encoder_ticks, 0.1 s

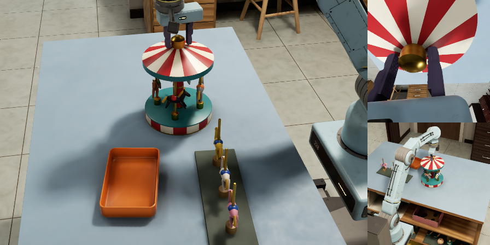R joints 6 29 -6 67 -28 101 37, 609 -90 1046, 0 1 -100, 99 17 0, 42. Torso joints 388. Camera 749 939 1622, -13 -77 -62, -99 17 0
2114,2379,1976,2814,1731,3198,2474,42,388

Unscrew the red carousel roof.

2081,2383,1900,2814,1767,3199,2754,42,388
